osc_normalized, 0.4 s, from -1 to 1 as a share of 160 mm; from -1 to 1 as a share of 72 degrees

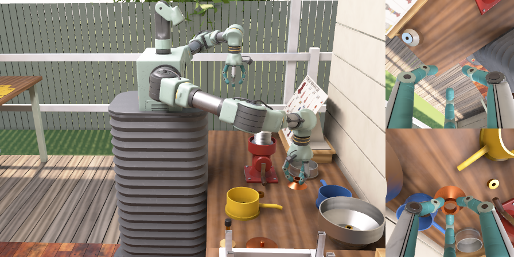R 553 -257 124, 1 0 -100, -40 92 0, 28, tips 0 -20 146, 20 12 146, -20 12 146. L 337 332 350, 0 0 -100, -11 -99 0, 55, tips 0 36 147, 31 -17 147, -31 -18 146. Base. Camera 210 -1627 861, -4 93 -36, 100 4 -1

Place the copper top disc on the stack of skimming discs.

[-0.072, 0.178, 0.533, -0.003, 0.001, 0.070, 0.81, 0.000, 0.000, 0.000, 0.000, 0.000, 0.000, 0.000, 0.000, 0.000, 0.000, 0.000, 0.000, 0.000, 0.000, 0.000, 0.22, 0.000, 0.000, 0.000, 0.000, 0.000, 0.000, 0.000, 0.000, 0.000, 0.000, 0.000, 0.000]
